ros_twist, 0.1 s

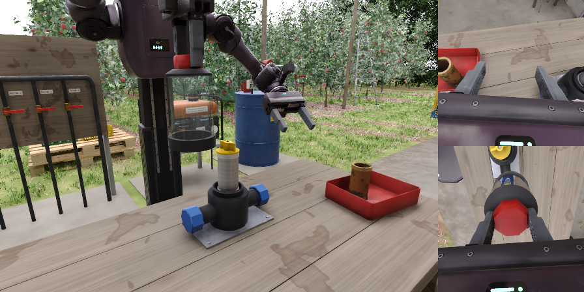R 575 -102 383, 0 -1 -100, 99 11 0, 48. L 531 221 218, 82 -15 -56, -18 -98 0, 76. Base. Camera 1039 -282 362, -85 44 -28, 46 89 -2

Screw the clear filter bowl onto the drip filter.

right_twist: {linear: {x: -0.070, y: 0.222, z: 0.033}, angular: {x: -0.01, y: 0.00, z: 0.71}}
right_gripper: {position: 0.038}
left_twist: {linear: {x: -0.002, y: 0.005, z: 0.000}, angular: {x: 0.00, y: 0.00, z: 0.00}}
left_gripper: {position: 0.076}
cmd_vel: {linear: {x: 0.000, y: 0.000}, angular: {z: 0.00}}
